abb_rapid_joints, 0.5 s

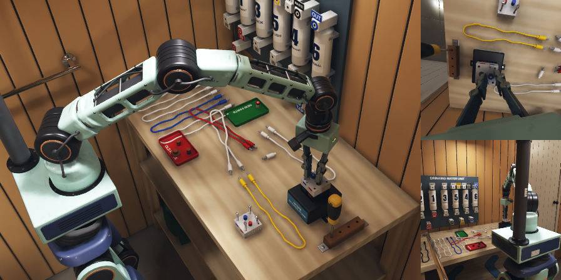R joints 31 55 8 64 -7 61 -45, 596 -288 981, 0 0 -100, -38 92 0, 22. Torso joints 444. Base. Camera -32 -977 2037, 31 64 -70, 86 -50 -9
MoveAbsJ [31.2,54.7,8.0,64.4,-7.4,61.5,-45.4], vmax, fine, tool0;
g_MoveTo 22.1;
Set_torso [444.0];
Set_base [0.0,0.0,0.0];

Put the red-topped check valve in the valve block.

MoveAbsJ [29.3,51.6,8.1,65.8,-6.7,62.8,-42.6], vmax, fine, tool0;
Set_base [0.0,-0.2,0.0];
